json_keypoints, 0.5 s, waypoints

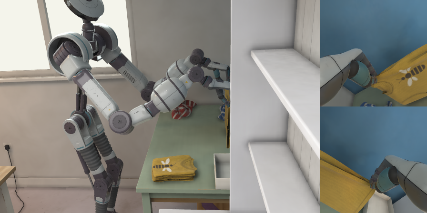R 875 -125 1073, 32 4 -95, 94 13 32, 0, tips 21 49 153, 30 60 154, 7 62 154. L 823 249 1071, 31 4 -95, -94 -13 -31, 0, tips 19 -45 154, 26 -64 155, 6 -62 154. Base. Camera 970 -1756 1685, -26 90 -35, 96 26 -7
{"right": {"points": [836.8, -129.8, 1186.7, 865.9, -126.3, 1069.9, 884.6, -123.6, 1076.4], "thumb": [20.9, 49.2, 153.0], "index": [29.9, 59.7, 154.0], "middle": [6.7, 62.2, 154.1]}, "left": {"points": [785.5, 244.5, 1184.7, 813.1, 247.5, 1067.5, 831.9, 250.2, 1073.7], "thumb": [19.3, -45.4, 153.6], "index": [26.2, -64.0, 154.8], "middle": [5.9, -61.8, 153.8]}, "base": [0.0, 0.0, 0.000]}

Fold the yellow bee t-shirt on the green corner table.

{"right": {"points": [771.2, -138.4, 1136.5, 804.3, -134.6, 1020.8, 822.8, -132.0, 1027.9], "thumb": [24.8, 79.5, 139.9], "index": [28.3, 40.5, 145.1], "middle": [7.0, 53.2, 149.3]}, "left": {"points": [720.1, 235.0, 1134.2, 752.3, 239.2, 1018.2, 770.9, 241.8, 1025.2], "thumb": [24.7, -78.5, 139.8], "index": [29.0, -42.8, 145.6], "middle": [6.7, -53.5, 149.5]}}
